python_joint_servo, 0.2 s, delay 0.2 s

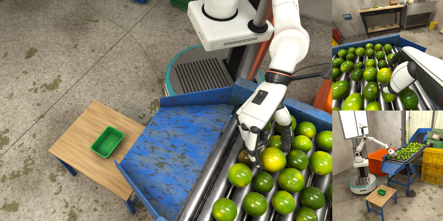R joints -81 28 94 129 -27 -45, 223 761 503, -19 58 -79, 97 24 -6, 46, tips 22 19 177, 21 113 178, 9 62 106, -14 57 94, -30 55 85. Torso joints 344. Camera 572 959 1139, -14 -54 -83, -97 25 0
arm.servo_j([-1.419, 0.481, 1.645, 2.253, -0.469, -0.779])
arm.gripper.move(0.046)
arm.move_thumb(0.022, 0.019, 0.177)
arm.move_index(0.021, 0.113, 0.178)
arm.move_middle(0.009, 0.062, 0.106)
arm.move_ring(-0.014, 0.057, 0.094)
arm.move_little(-0.030, 0.055, 0.085)
torso.move(0.344)

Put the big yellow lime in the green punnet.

arm.servo_j([-1.422, 0.483, 1.649, 2.239, -0.468, -0.764])
arm.gripper.move(0.037)
arm.move_thumb(0.022, 0.026, 0.177)
arm.move_index(0.021, 0.106, 0.178)
arm.move_middle(0.009, 0.061, 0.105)
arm.move_little(-0.030, 0.055, 0.086)
